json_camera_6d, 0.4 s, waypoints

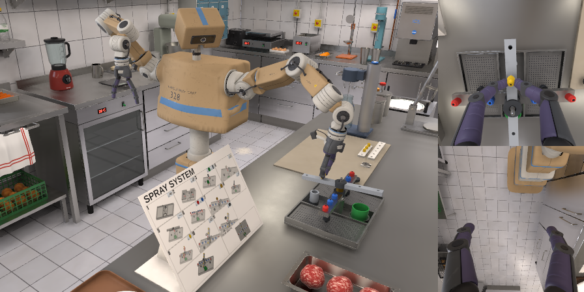R -417 -213 1689, -1 92 40, 83 23 -51, 126, tips 0 -74 146, 0 74 147. L 376 98 1354, -13 87 47, 57 -32 76, 7, tips 0 12 145, 0 -12 146. Base. Camera 774, 1 -92 -40
{"right": {"position": [-0.417, -0.213, 1.689], "rotation": [0.563, -0.327, 0.759, 0.827, 0.234, -0.512], "gripper": 0.126, "thumb": [0.000, -0.074, 0.146], "index": [0.000, 0.074, 0.147]}, "left": {"position": [0.376, 0.098, 1.354], "rotation": [-0.814, -0.362, 0.454, 0.567, -0.322, 0.759], "gripper": 0.007, "thumb": [0.000, 0.012, 0.145], "index": [0.000, -0.012, 0.146]}, "base": [0.000, 0.000, 0.000]}

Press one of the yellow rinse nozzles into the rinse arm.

{"right": {"position": [-0.416, -0.213, 1.689], "rotation": [0.563, -0.328, 0.759, 0.827, 0.234, -0.512], "gripper": 0.126, "thumb": [0.000, -0.074, 0.146], "index": [0.000, 0.074, 0.147]}, "left": {"position": [0.375, 0.098, 1.355], "rotation": [-0.823, -0.248, 0.510, 0.567, -0.323, 0.758], "gripper": 0.000, "thumb": [0.000, -0.012, 0.131], "index": [0.000, 0.025, 0.122]}, "base": [0.000, 0.000, 0.000]}
